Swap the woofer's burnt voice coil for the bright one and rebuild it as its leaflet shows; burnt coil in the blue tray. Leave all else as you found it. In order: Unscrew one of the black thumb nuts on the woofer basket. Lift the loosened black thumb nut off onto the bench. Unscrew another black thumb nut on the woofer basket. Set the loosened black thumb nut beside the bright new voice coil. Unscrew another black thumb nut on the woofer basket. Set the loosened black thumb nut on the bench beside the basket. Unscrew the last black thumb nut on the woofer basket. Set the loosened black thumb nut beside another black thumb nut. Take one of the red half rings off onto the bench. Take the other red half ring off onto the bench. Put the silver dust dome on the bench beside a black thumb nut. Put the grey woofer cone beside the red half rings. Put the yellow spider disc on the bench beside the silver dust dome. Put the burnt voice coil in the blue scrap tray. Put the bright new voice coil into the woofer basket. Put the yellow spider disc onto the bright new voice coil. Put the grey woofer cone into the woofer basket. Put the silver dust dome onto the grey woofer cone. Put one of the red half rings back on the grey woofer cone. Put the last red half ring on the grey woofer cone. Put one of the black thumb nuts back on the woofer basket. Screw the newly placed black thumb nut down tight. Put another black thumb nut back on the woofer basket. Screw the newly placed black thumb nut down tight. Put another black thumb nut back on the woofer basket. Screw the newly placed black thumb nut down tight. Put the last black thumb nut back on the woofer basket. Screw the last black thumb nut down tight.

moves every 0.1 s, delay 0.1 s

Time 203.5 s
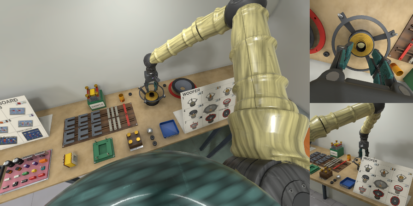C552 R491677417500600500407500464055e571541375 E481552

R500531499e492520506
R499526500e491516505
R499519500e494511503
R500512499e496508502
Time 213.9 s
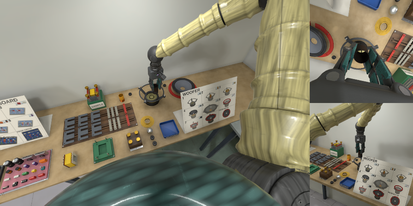C552 R501654396500600501407500465036e589519363 E481552

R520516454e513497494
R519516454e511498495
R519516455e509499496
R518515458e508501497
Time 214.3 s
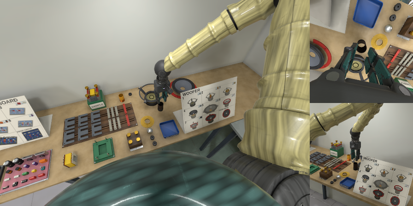C552 R509661378500600501406500465032e593518361 E481552

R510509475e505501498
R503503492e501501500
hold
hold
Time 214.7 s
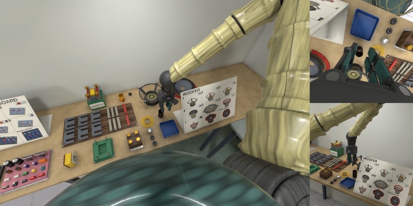C552 R514665367500600500406500465032e595518360 E481552

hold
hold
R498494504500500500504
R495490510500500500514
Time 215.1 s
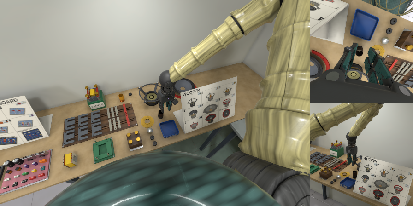C552 R514665367500600500406500465032e595518360 E481552

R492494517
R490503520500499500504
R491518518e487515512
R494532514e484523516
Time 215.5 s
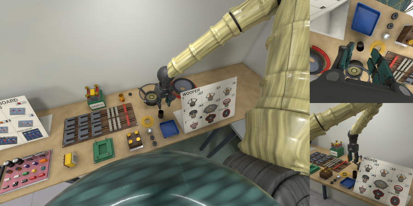C552 R511663373500600500407500464050e593518361 E481552

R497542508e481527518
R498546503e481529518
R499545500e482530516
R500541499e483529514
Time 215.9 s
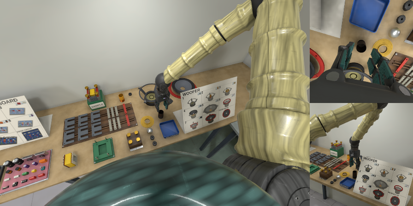C552 R509680377500600499407500464050e585529368 E481552

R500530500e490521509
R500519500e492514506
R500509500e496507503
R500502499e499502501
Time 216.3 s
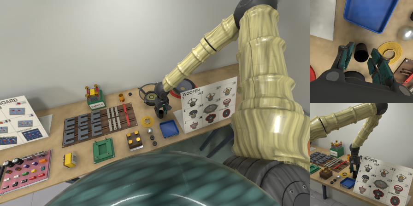C552 R509694377500600500407500464050e579539373 E481552

Re500501500
R500499499500500500483
hold
hold
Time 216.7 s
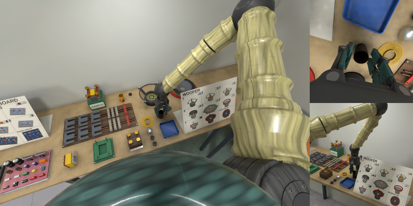C552 R509695377500600500407500464047e579540373 E481552

hold
hold
R500500500500500500496
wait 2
R499491500
R499481500e507487494
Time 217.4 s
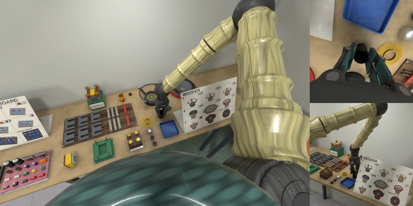C552 R509695377499600500407499464036e579540373 E481552

R500471499e511481491
R500466499e513478489
R500469498e511480490
R501477496e509484491
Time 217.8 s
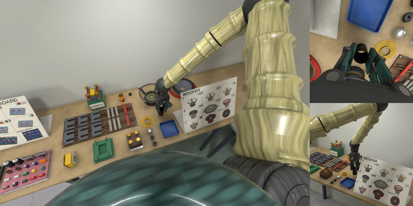C552 R509684377499600500407499464036e584531369 E481552

R505486486e509489493
R511493475e510491493
R516499465e511495494
R518504459e513501495
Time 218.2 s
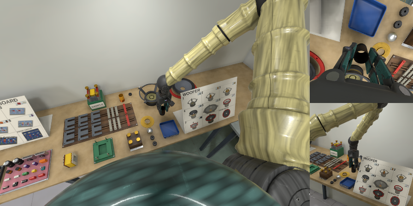C552 R512677371499600500407499464036e588526366 E481552

R517507459e513505497
R516507464e512507498
R512505473e510507499
R507504482e506506500
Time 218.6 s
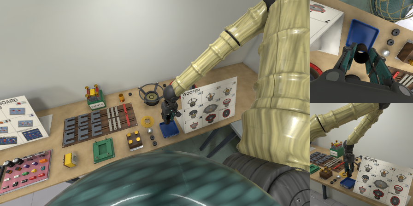C552 R520679353499600500407499464036e596528364 E481552

R503502492e502503500
Re500501499
hold
hold
